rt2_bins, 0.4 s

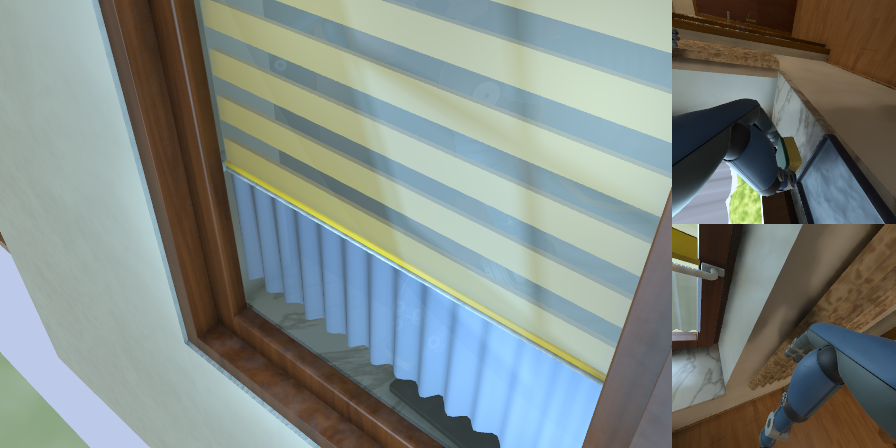R 735 -31 1349, 0 0 -100, 100 0 0, 154, tips 26 -17 196, 37 167 199, 7 168 200, -22 168 194. L 556 428 969, 55 53 -65, -70 72 -1, 25, tips 26 -38 198, 28 -109 201, 11 -70 117, -18 -65 105. Camera 719 1391 2129, -1 -76 -65, -100 4 -4

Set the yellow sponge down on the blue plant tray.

0 128 128 128 128 128 128 0 128 128 128 128 128 128 128 128 128 128 128 128 79 176 121 128 128 128 238 128 128 128 128 128 128 128 128 128 128 128 128
